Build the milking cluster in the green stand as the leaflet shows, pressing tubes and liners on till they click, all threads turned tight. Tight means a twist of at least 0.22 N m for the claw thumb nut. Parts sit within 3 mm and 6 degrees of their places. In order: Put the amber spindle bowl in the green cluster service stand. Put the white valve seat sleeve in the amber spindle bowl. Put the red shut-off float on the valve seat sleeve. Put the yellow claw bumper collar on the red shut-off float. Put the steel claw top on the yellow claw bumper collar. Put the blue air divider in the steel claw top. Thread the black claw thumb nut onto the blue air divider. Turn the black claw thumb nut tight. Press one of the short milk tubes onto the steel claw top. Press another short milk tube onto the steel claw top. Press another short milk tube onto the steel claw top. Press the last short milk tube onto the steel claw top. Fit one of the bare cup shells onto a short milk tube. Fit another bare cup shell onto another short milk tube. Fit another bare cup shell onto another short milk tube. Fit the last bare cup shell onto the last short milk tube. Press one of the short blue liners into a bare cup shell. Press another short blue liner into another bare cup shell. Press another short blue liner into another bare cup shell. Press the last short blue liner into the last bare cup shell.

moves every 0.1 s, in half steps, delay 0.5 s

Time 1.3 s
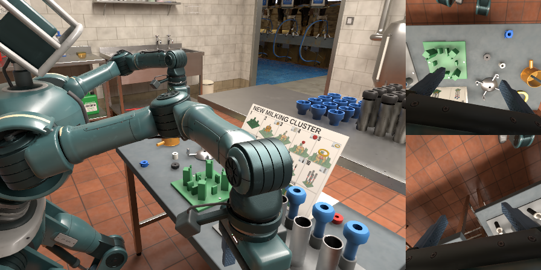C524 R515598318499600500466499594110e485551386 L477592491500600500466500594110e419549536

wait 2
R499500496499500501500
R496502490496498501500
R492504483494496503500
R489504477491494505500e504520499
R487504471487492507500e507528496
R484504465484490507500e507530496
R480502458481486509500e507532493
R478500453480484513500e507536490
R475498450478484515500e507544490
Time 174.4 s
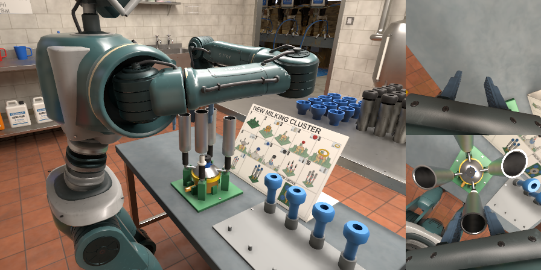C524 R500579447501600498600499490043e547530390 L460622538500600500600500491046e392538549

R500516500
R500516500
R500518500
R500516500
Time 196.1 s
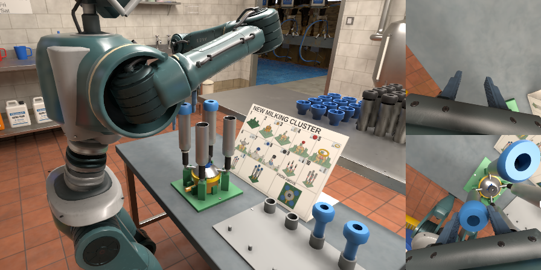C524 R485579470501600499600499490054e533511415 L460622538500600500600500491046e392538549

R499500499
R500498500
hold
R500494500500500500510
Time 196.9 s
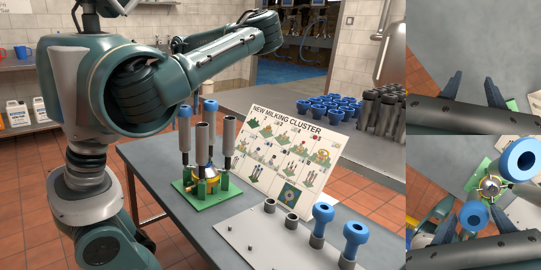C524 R485581470500600499600499490067e533512415 L460622538500600500600500491046e392538549

R578484440e537500414
R586508436e536508406
R586524436e533522406
R584532435e530530403
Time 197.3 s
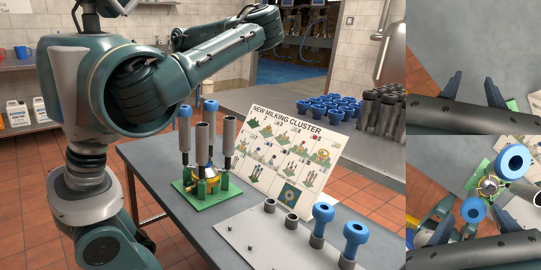C524 R487572468501600499600499490077e534508411 L460622538500600500600500491046e392538549

R584534435499500499500
R583536436
R583536436
R584536438
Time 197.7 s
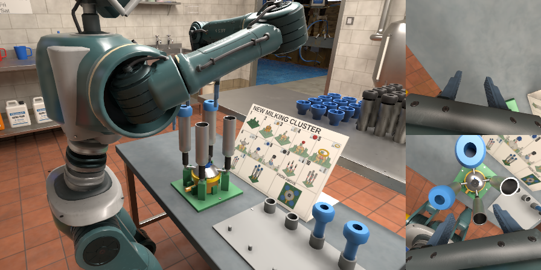C524 R504572455500600499600500490077e542510391 L460622538500600500600500491046e392538549

R586536436
R584536435
R583536436e485522429
R584536438
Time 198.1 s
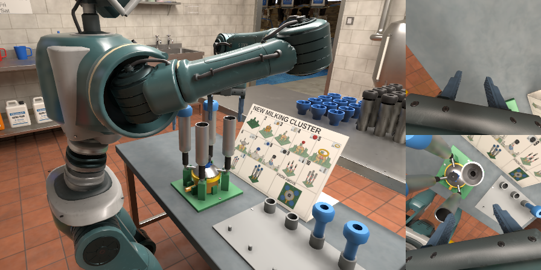C524 R519578443500600498600500490077e545516376 L460622538500600500600500491046e392538549

R584536438
R584538438
R584538438
R581540438
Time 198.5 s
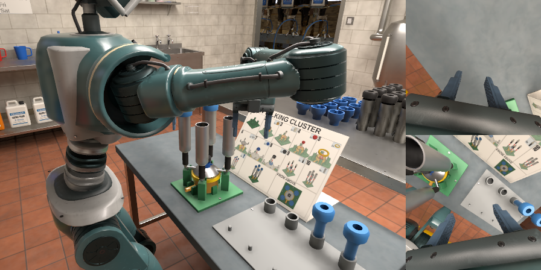C524 R539587428499600498600501490077e543524354 L460622538500600500600500491046e392538549

R581544438
R580548439
R577554445e495514488
R568560450e500510500
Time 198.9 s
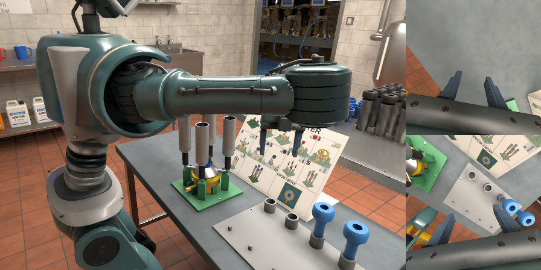C524 R554594416499600498600501490077e541528345 L460622538500600500600500491046e392538549

R547556465
R526546481
R510526493
hold
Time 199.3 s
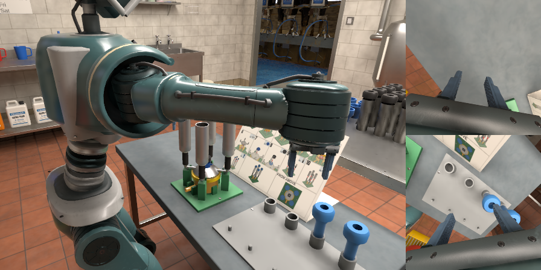C524 R571603403498600498600501490077e538533339 L460622538500600500600500491046e392538549

hold
hold
R501520501501500499490
R503542500
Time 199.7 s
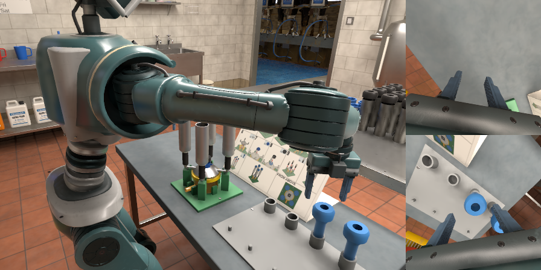C524 R580615396498600498600502490077e539536340 L460622538500600500600500491046e392539549

R503554500
R501550501
R500536500
R500520500499500499472
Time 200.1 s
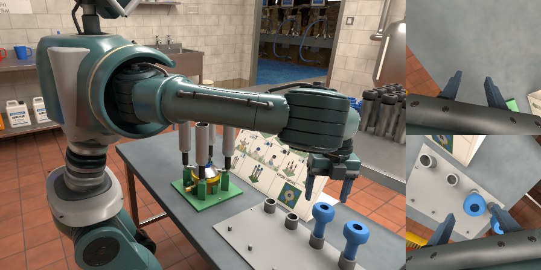C524 R580616397499600498600501490076e539537340 L460622538500600500600500491046e392539549

R500508500
R500504500
hold
hold
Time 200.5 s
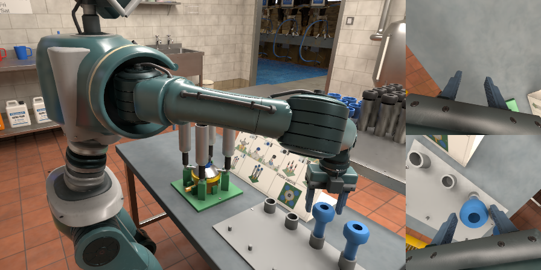C524 R580626397499600498600501491067e540540343 L460622538500600500600500491046e392539549

hold
hold
hold
R500500500
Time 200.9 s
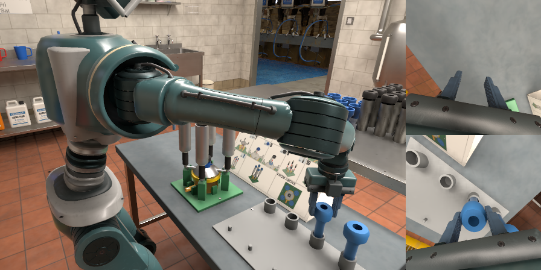C524 R580627397499600498600500491042e540540343 L460622538500600500600500491046e392539549

R500484500
R500464500
R500448500
R499442501
R494430508
R485416516
R473410530e497472497
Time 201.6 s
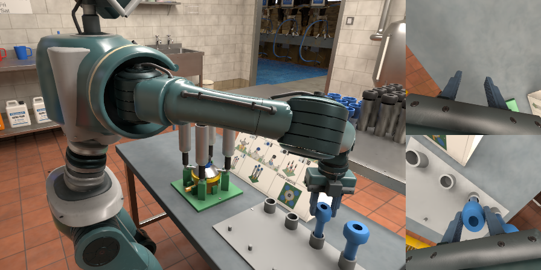C524 R580625397499600498600500491042e540539342 L460622538499600500600500491046e392539549

R462412541e500470503
R454418551e505468514
R449424556
R444428560
